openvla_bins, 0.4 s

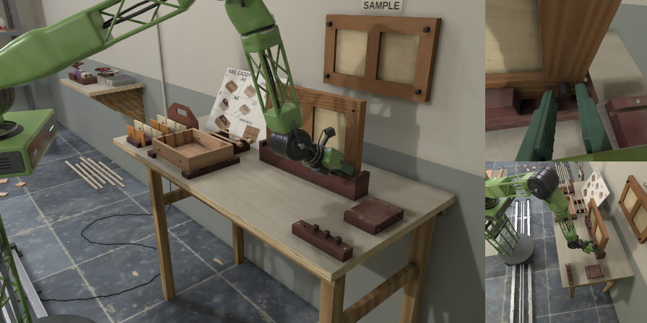R 319 31 1255, 78 34 52, 56 -4 -82, 24. Base. Camera 609, -3 -92 -39

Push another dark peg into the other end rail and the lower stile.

115 133 118 122 125 136 60 128 128 128
